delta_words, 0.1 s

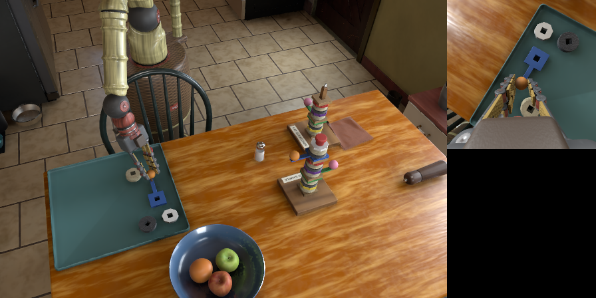R -253 1065 882, 28 94 -19, -59 1 -81, 29. Base. Camera 1130, 1 73 68, 100 -1 0

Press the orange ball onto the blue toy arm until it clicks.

R left 1 down 14 near 1 tipaway 0 close 29
